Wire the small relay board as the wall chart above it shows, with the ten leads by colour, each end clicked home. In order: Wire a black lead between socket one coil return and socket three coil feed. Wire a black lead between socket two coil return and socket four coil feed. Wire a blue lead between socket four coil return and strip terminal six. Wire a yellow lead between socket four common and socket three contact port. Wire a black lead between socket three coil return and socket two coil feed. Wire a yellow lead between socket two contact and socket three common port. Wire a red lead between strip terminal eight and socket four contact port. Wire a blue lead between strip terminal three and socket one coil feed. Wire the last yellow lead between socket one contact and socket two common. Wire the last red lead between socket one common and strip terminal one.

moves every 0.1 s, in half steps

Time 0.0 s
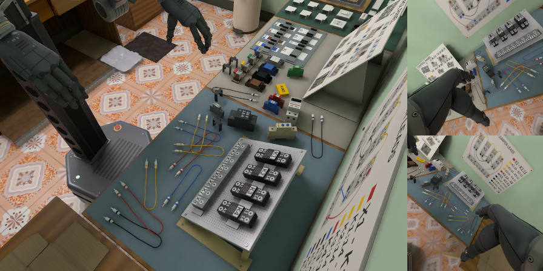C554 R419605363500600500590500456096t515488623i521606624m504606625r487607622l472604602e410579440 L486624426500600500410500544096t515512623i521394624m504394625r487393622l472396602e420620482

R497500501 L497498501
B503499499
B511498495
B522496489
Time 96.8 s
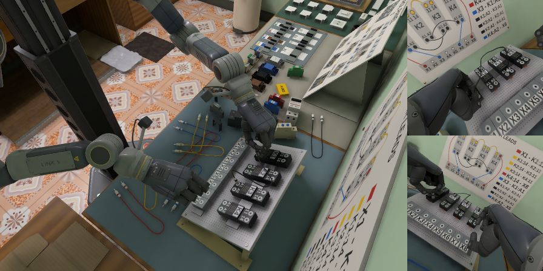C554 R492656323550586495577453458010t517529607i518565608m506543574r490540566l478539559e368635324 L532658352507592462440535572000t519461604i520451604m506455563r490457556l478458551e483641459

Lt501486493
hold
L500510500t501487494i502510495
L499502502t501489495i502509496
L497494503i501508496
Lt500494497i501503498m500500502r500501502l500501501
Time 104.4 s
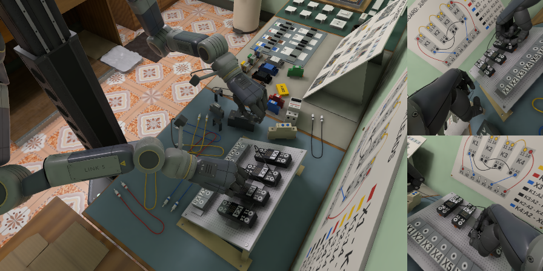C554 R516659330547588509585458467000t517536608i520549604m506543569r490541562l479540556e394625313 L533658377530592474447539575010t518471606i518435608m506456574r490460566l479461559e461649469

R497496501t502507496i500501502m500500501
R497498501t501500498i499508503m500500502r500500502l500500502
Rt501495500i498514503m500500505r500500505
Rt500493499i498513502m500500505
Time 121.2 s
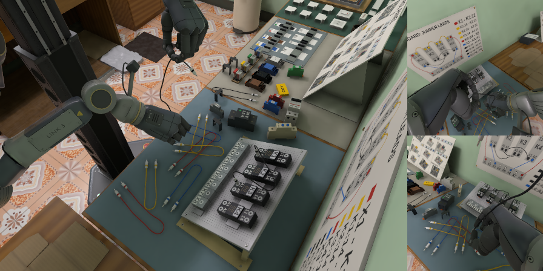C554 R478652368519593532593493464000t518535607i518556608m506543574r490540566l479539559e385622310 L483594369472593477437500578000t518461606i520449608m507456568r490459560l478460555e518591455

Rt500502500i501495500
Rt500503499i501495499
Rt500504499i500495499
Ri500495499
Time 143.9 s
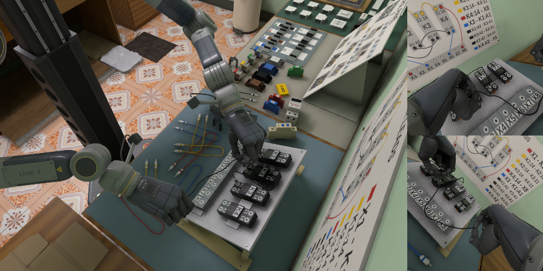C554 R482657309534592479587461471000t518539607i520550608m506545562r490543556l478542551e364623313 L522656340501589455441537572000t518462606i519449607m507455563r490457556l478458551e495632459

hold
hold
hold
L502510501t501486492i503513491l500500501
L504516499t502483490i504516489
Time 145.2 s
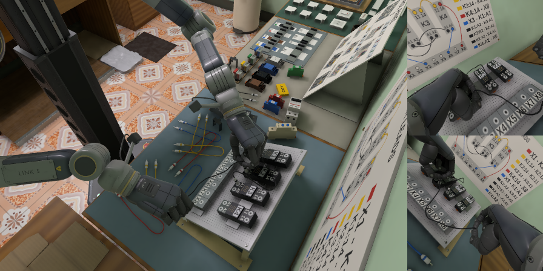C554 R482657309534592479587461471000t518539607i520550608m506545562r490543556l478542551e364623313 L523658339501589454442538572000t519462604i520450605m507455563r490457556l478458551e495632458

L514544497
L515548495t501483493
L517548495
R506504496 L518546496t501483494
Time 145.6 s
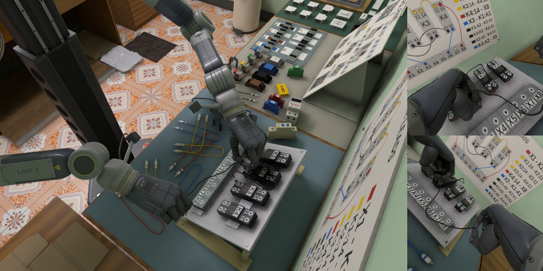C554 R481657309534591478587460471000t518539607i520550608m506545562r490543556l478542551e364623313 L523659339501588453442539572000t519462603i520450604m507455563r490457556l478458551e495632458

L517546495
L513548494
L512548496
L513548500
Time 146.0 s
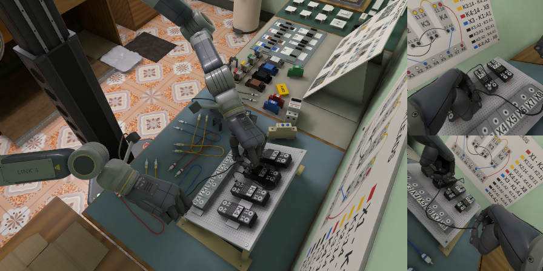C554 R481657309534591478587461471000t518539607i520550608m506545562r490543556l478542551e364623313 L523659339501588453442539571000t519462602i520450604m507455563r490457556l478458551e495633458

L511542500
L511536500
L508528501e504498499
L506522500
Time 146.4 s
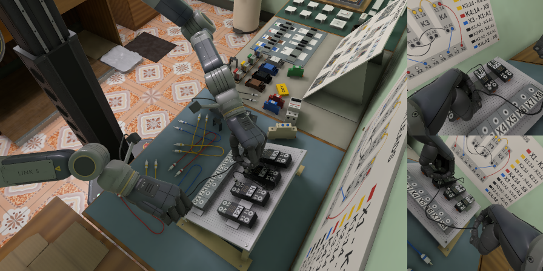C554 R482657309534592479587461471000t518539607i520550608m506545562r490543556l478542551e364623313 L522659339501589454442538572000t519462603i520450605m507455563r490457556l478458551e495632458

L504516499
L504510499
L504510499
Lt501483492
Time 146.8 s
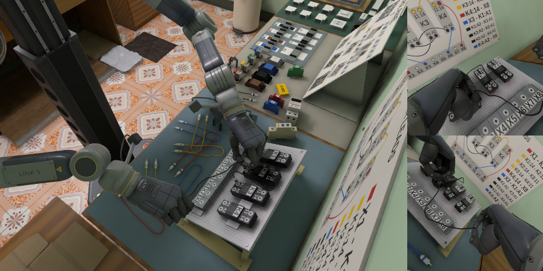C554 R482657309534592479587461471000t518539607i520550608m506545562r490543556l478542551e364623313 L522658339501589455441537572000t519462605i520450606m507455563r490457556l478458551e496632458

Li503515490
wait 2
L499502502
L497494503
L497494503t501489494i502508493m500500502r500501502l501501501
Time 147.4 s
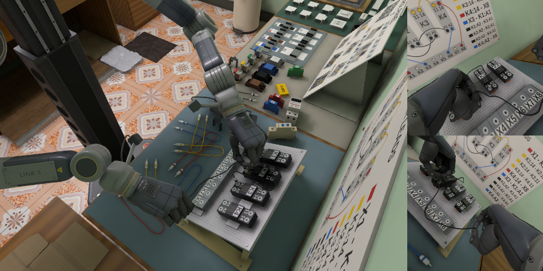C554 R483657308534592479587461471000t518539607i520550608m506545562r490543556l478542551e364623313 L522657339501590456441536572000t519461606i520450607m507455563r490457556l478458551e496632458

Lt500500498i500496498m499501506r500501504l501502505
Lt499508500i498487500m499501510r500504507
Lt499510501i498486501m500501506r500502507
Lt499510502i498489502m500500502r500501505
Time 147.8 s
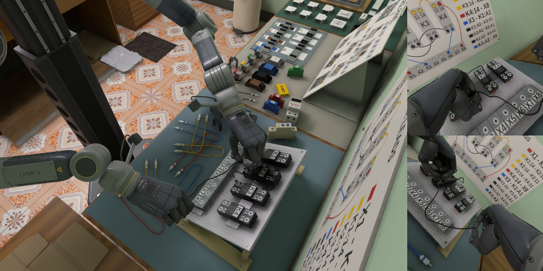C554 R482657309534592479587461471000t518539607i520550608m506545562r490543556l478542551e364623313 L522657339501590456441536572006t518468606i518438607m506457571r490460563l479460556e495632458

Lt499504501i499496501m500500502r500499503l500500502
Lt500500501r500500502
R499496504 L501498504t500499500
R502480511502500501500 L507490515m500500502l500500502
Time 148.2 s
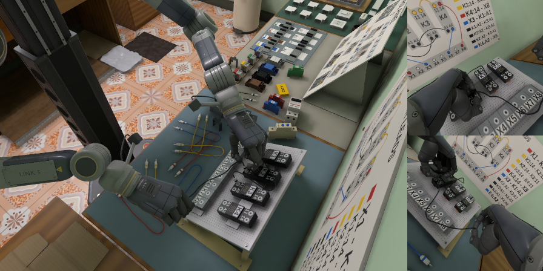C554 R482657309534592479587461471000t518539607i520550608m506545562r490543556l478542551e364623313 L522657339501590456441536572009t517470607i517435608m506457573r490460566l478460558e495632458

R506458519506500500500 L514480526
R514440531510502502500 L509470535499498497500
R525432537512502502500e550470469 L499466544496494492500l501501501
R547444540515502501500e572472471 L487466555495488485500
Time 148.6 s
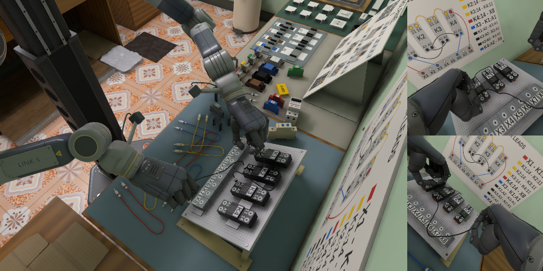C554 R487644316533593486587464467000t518539607i520550608m506545562r490543556l478542551e371618308 L524650348506589454440540569009t517470606i517435608m506457574r490460566l479461560e494633464

R565466538515502501500e586484480 L481472565494482481500
R570500525515500501500e579498494 L487496570494480481500
R562528510513500500500e560506505 L497518567496482482500e399546538
R545540499509502499500e537510509 L498524552497488486500
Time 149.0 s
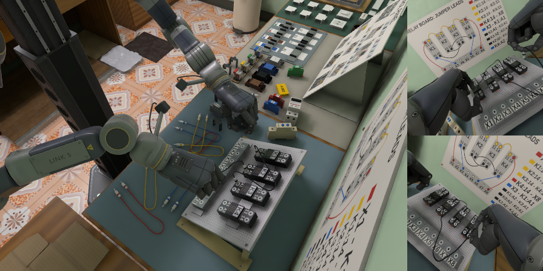C554 R501646320531595496588469463000t518539607i520550608m506545562r490543556l478542551e387617306 L523650362524585453438551559009t517470606i517435608m506457574r490460566l479461560e474643473

R528540493506502500500e520512509 L498518535497492490500
R516536491e510512508 L498510518
R511528493501500498500
R506516496
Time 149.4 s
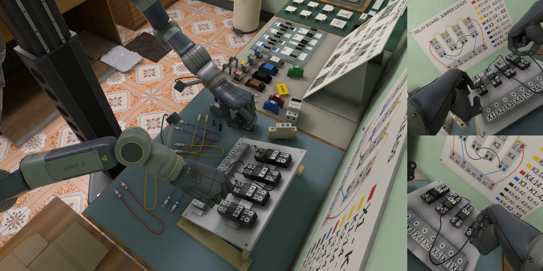C554 R505653319531595498587470462000t518539607i520550608m506545562r490543556l478542551e390619308 L523652365528583452438553557009t517470606i517435608m506457574r490460566l479461560e466646475

L499500502
R497500501
hold
hold
hold
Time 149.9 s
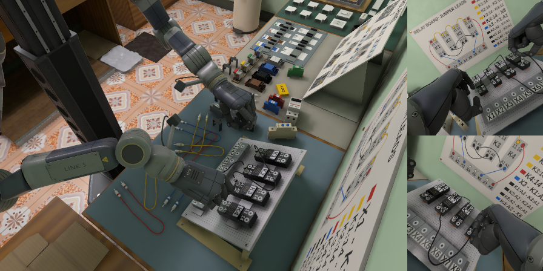C554 R505653319532595497587470462000t518539607i520550608m506545562r490543556l478542551e390619309 L523652365528584453438553558009t517470606i517435608m506457574r490460566l479461560e466646475

hold
hold
R500502500
R501506498
R503508497
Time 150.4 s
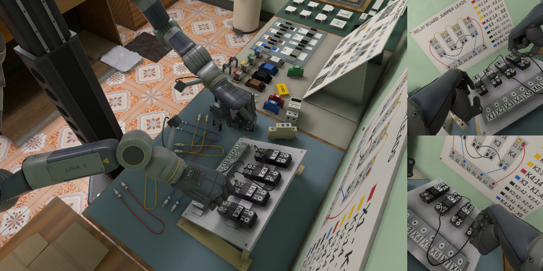C554 R505654318532595497587470462000t518539607i520550608m506545562r490543556l478542551e390620309 L523652365528584453438553558009t517470606i517435608m506457574r490460566l479461560e466646475

R503508497
R501508498
R500508500
hold
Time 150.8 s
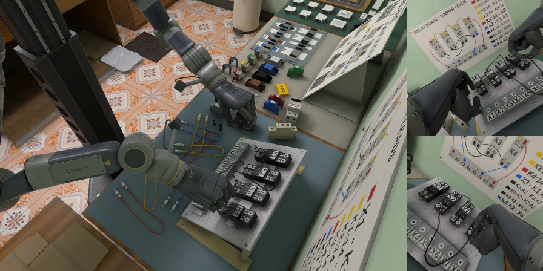C554 R506656318532595497587469462000t518539606i520550608m506545562r490543556l478542551e390620309 L523652365528584453438553557009t517470606i517435608m506457574r490460566l479461560e466646475

hold
hold
R500506500t502514491i503486490m500500501
R497510501t502517489i503484488
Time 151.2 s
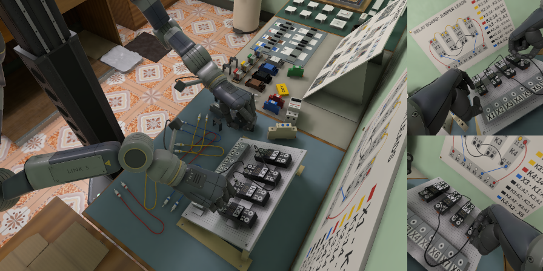C554 R506656318532595497587469462000t518539606i520550607m507545563r490543556l478542551e390620309 L523652365528584453438553557009t517470606i517435608m506457574r490460566l479461560e466646475

R500514500
R501516496
R502518494
R502522494m500500499
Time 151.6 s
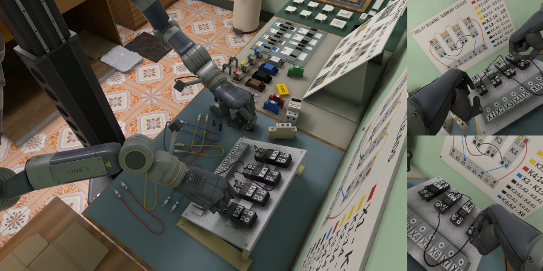C554 R506657317533595497587469462000t518540605i520549606m507545563r490543556l478542551e390621310 L522652365528583452438553557009t517470606i517435608m506457574r490460566l479461560e466646475

R504526495
R506530496i503485490
R506532494
R505530493
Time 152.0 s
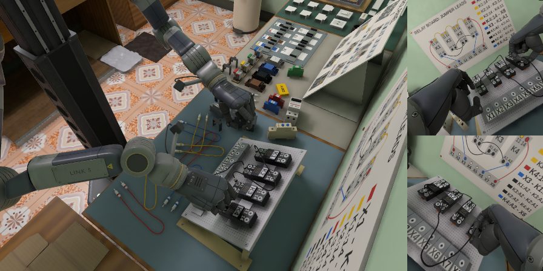C554 R507658317533594497587468462000t518540604i520549605m507545562r490543556l478542551e390622310 L522652365528583452438553557009t517470606i517435608m506457574r490460566l479461560e466646475

R503536492
R505540491t502516492i503485491
R506544489t502516493 L503502497500500500500
R507548488
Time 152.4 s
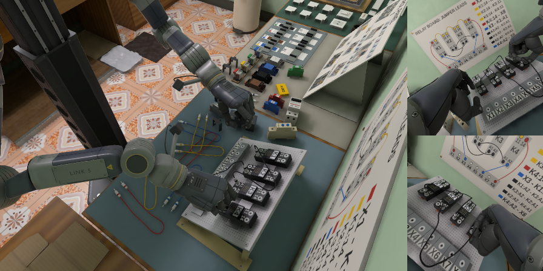C554 R507659317534594497587467463000t518539602i520549604m507545562r490543556l478542551e390622311 L522652366528583452438554557009t517470606i517435608m506457574r490460566l479461560e466646475

R507548486
Ri503485493
R509546488t501514496i502488495m500500501
R508548490t501511498i502490497r500500501
R506548489t500508500i501493499m500499503r500500502l501499501
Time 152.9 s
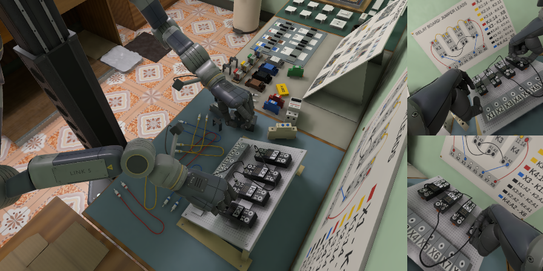C554 R507659317534594497587467463000t518539602i520549604m507545563r490543556l478542551e391622311 L522652366528583452438554557009t517470606i517435608m506457574r490460566l479461560e466646475

R503548491t500505502i500496501m500499503r500499503l501499502e501504503
R502542490i500496502m500499504r500499503l501499503e501502503
R501534492t500504503m500500504r500499503l500499503
R502528494
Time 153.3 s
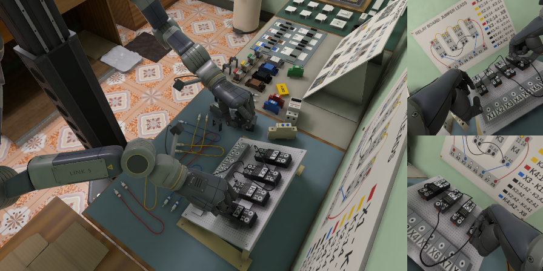C554 R507659317534594497587468463000t518539602i520550604m507544567r490541560l479540554e390621310 L522652366528583452438554557009t517470606i517435608m506457574r490460566l479461560e466646475

R501522496
R501516498m500500502r500500502l501500502
R501512498
R501512498
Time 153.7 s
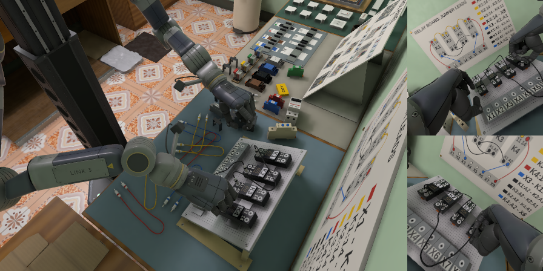C554 R507658317533595497587469462000t518539604i520549606m507544569r490541562l479540556e391621310 L523652365528583452438554557009t517470606i517435608m506457574r490460566l479461560e466646475

Rt500505500i501495499
Rt500506499i501495498r500500499l500500499
Rt500507499i501494498m500500499
R500512500i500494497
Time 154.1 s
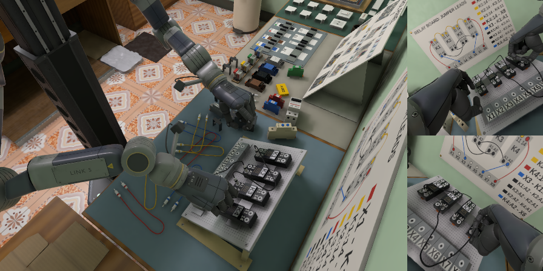C554 R507658317532595497587469462000t518539604i521549606m507544570r490541562l479540556e391621310 L522652365528583452438554557009t517470606i517435608m506457574r490460566l479461560e466646475

R497504501t500508498i500493497r500500499l500500499
R495496502
R497494503t500504499i500498498m500500501r500500501l500500501
Rt500496501i499507500m500500503r500499503l501499502
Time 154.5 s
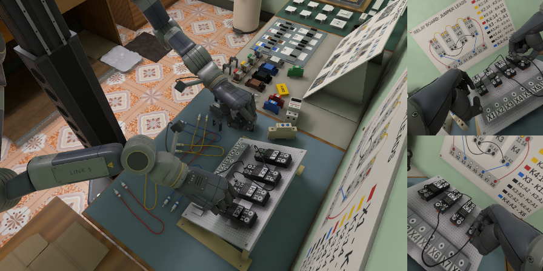C554 R507657317532595497587470462000t518540605i520549607m507544569r490541561l478540555e390621310 L523652365528583452438553557009t517470606i517435608m506457574r490460566l479461560e466646475

Rt500491501i499513500m499500505r500499505l501499504
Rt500489502i498514500m500499504r500499503
Rt500491501m500500502r500500502l500500502
Rt500497500i499504500m500500501l500500501
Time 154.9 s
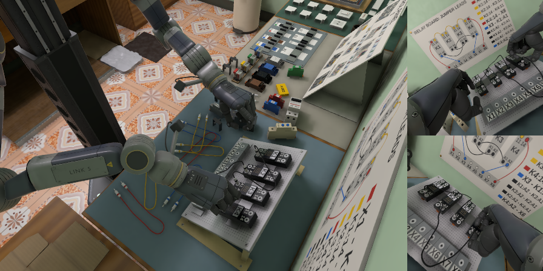C554 R507657317532595497587470462008t518530607i518563607m506543574r490540565l479539559e390621310 L523652365528583452438553557009t517470606i517435608m506457574r490460566l479461560e466646475

Ri500500501
R496496499i500500501
R488486491
R479476482
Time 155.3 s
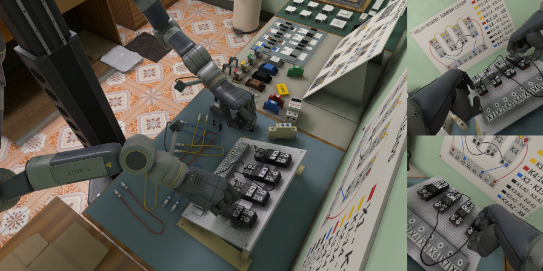C554 R506656317532595497587470462009t518530606i518564608m506543574r490540566l479539559e389620309 L523652365528583452438553557009t517470606i517435608m506457574r490460566l479461560e466646475

R471466479
R464456481e470470478
R456442486e462464476
R450430491e461462478
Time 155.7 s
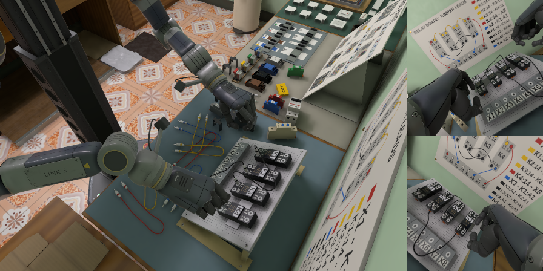C554 R498647312532595497587469462009t518530606i518564608m506543574r490540566l479539559e382615305 L523652365528583452438553557009t517470606i517435608m506457574r490460566l479461560e466646475

R451430493e462464482
R456436493e465466485
R466450494e474470489
R476466496
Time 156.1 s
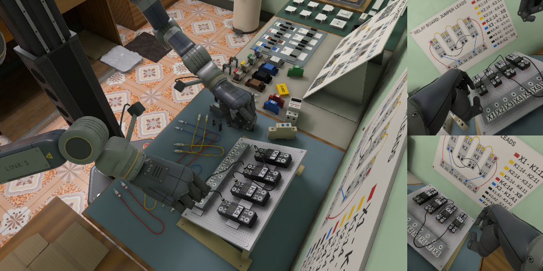C554 R489633310532595497587469462009t518530606i518564608m506543574r490540566l479539559e375608302 L523652365528583452438553557009t517470606i517435608m506457574r490460566l479461560e466646475

R487482500
hold
hold
hold
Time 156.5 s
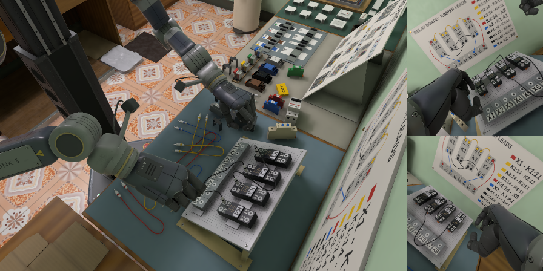C554 R488631310532595497587470462009t518530606i518564608m506543574r490540566l479539559e373606301 L523652365528583452438553557009t517470606i517435608m506457574r490460566l479461560e466646475

R495516515501502504500t500502500i500498499 L487498512502502505500
R489534530501504509500t500505498i501494497m500500498r500500498l500501498 L475498523508506513500
R484552545502506513500t500502499i500497499m500501500r499500500l500501500 L462498535511508521500
R480564556503508516500t501506498i501495498m500500498r500500498l500500498 L453498542513510528500
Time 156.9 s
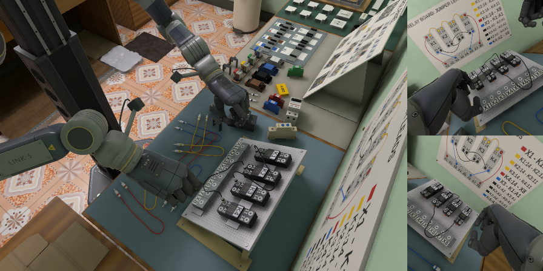C554 R485640317524597498588477459004t518533605i518560607m506544573r490540565l479540559e375610303 L516652370516589457435542563009t517470606i517435608m506457574r490460566l479461560e469643480

R479570563502510518500t500498501i500502501m500500501r500500501l500500501e525532513 L448496545516512531500
R478572562502510518500m500500501e529528515 L446496544516512531500
R478572562504508518500i499503502e530532517 L446498544517512530500
R478572562504508518500r500500501e530534522 L446498544517512530500
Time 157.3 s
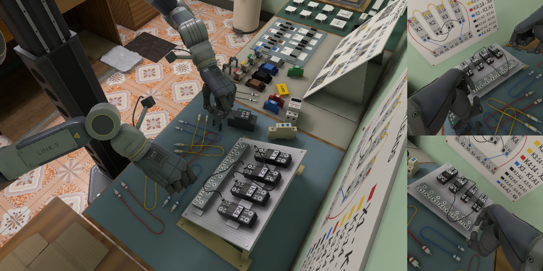C554 R480656330511599499587490452006t518531606i518562608m506544574r490540566l478539559e380617307 L504652380492594467434519572009t517470606i517435608m506457574r490460566l479461560e476636488

R478566556502508518500e530532522 L450498539515512529500
R480556548501508515500e527526520 L457498536514510526500
R487542536502506511500e520520516 L467498526510508519500
R491526524502504507500e514512509 L477498517506506513500
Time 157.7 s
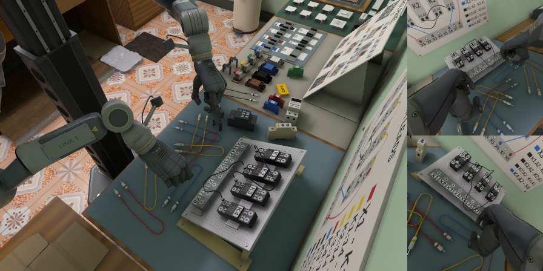C554 R476667340501600500585499447007t518531606i518562608m506544574r490540566l478540559e386623311 L495652387474594476437502578009t517470606i517435608m506457574r490460566l479461560e479632492

R494512511 L488500509
hold
R497500501
hold
R497502501
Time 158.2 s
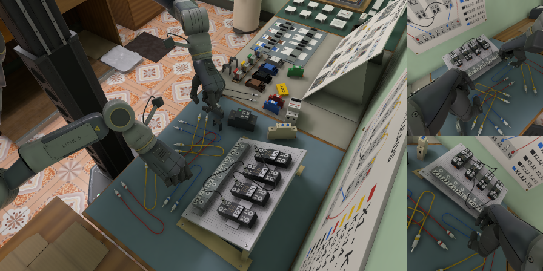C554 R476668341500600500585500447007t518531606i518562608m506544574r490540566l478540559e386624312 L494652387472593477438500578009t517470606i517435608m506457574r490460566l479461560e479631493

R498518499
R497538501
R497550501
R497552501
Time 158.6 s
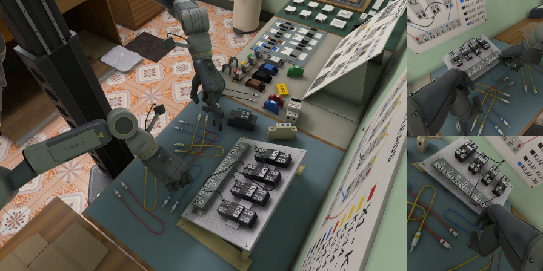C554 R475677341500600500585500447007t518531606i518562608m506544574r490540566l478540559e385626314 L494652387472593477438500578009t517470606i517435608m506457574r490460566l479461560e479631493

R496546501
R497536501e496506505
R497524501
R497516501
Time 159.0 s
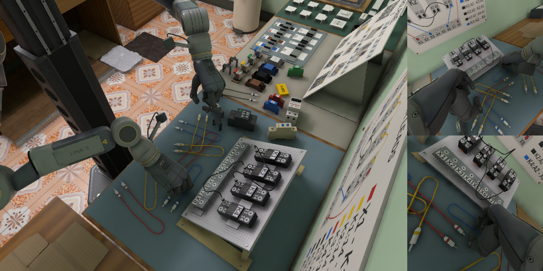C554 R475684341500600500585500447007t518531606i518562608m506544574r490540566l478540559e383628315 L494652387472593477438500578009t517470606i517435608m506457574r490460566l479461560e479631493

R497514501
R499514502
hold
R497504501
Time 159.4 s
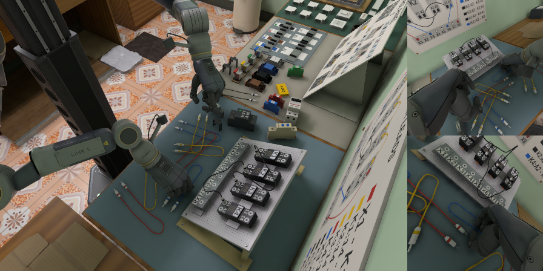C554 R475686341501600500585499447007t518531606i518562607m506544574r490540566l478540559e383629316 L494652388472593477438501578009t517470606i517435608m506457574r490460566l479461560e479631493

Rt500504501i500497501
Ri501496501
Rt500504500
Rt500503500i501495500
